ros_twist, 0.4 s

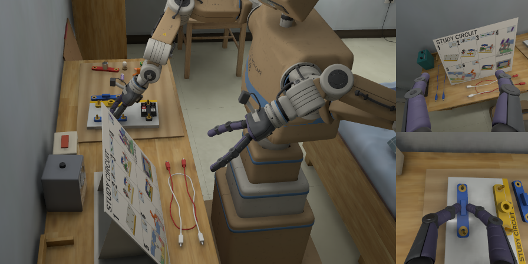R 569 -104 46, 59 -10 -80, -9 -99 5, 8, tips 0 -9 145, 0 15 146. L 324 444 327, 81 -4 -58, -14 -98 -12, 126, tips 0 75 146, 0 -74 147. Base. Camera 528 1270 1016, -15 -78 -60, -99 15 5

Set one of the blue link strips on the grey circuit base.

right_twist: {linear: {x: -0.001, y: -0.002, z: 0.028}, angular: {x: 0.00, y: 0.00, z: -0.01}}
right_gripper: {position: 0.024}
right_thumb: {thumb_x: 0.000, thumb_y: -0.055, thumb_z: 0.009}
right_index: {index_x: 0.000, index_y: 0.059, index_z: 0.012}
left_twist: {linear: {x: 0.000, y: -0.001, z: 0.000}, angular: {x: 0.00, y: 0.00, z: 0.00}}
left_gripper: {position: 0.126}
left_thumb: {thumb_x: 0.000, thumb_y: 0.000, thumb_z: 0.000}
left_index: {index_x: 0.000, index_y: 0.000, index_z: 0.000}
cmd_vel: {linear: {x: 0.000, y: 0.000}, angular: {z: 0.000}}
